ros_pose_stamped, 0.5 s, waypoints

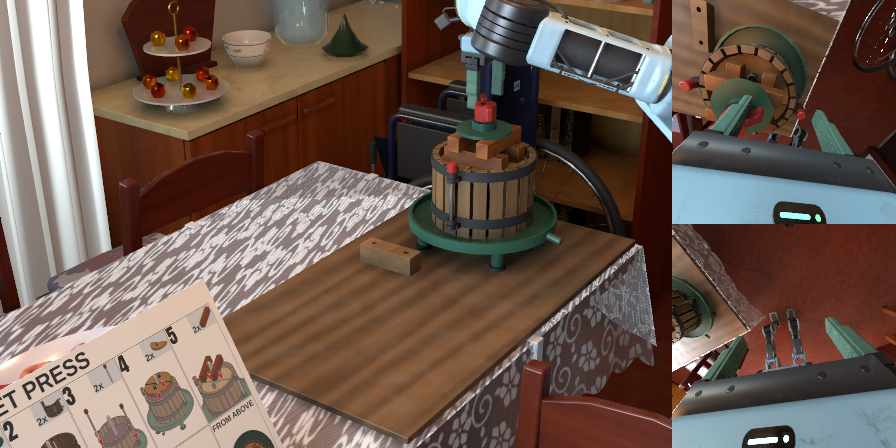R 420 -100 418, 0 0 -100, 0 -100 0, 110. L 497 309 279, 0 0 -100, 32 -95 0, 84. Base. Camera -861 1655 906, 73 -54 -42, -60 -80 -3
right_pose: {position: {x: 0.4197, y: -0.0997, z: 0.4176}, orientation: {x: 1.000, y: 0.000, z: 0.000, w: 0.000}}
right_gripper: {position: 0.1100}
left_pose: {position: {x: 0.4974, y: 0.3093, z: 0.2791}, orientation: {x: 0.987, y: 0.161, z: -0.001, w: 0.000}}
left_gripper: {position: 0.0844}
base: {forward: 0.0000, left: 0.0000, turn_left: 0.000}

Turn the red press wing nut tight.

right_pose: {position: {x: 0.4194, y: -0.0998, z: 0.4178}, orientation: {x: 1.000, y: -0.001, z: 0.000, w: 0.000}}
left_pose: {position: {x: 0.4519, y: 0.3101, z: 0.2772}, orientation: {x: 0.932, y: 0.362, z: 0.002, w: 0.001}}
left_gripper: {position: 0.0841}
base: {forward: 0.0000, left: -0.0001, turn_left: 0.000}
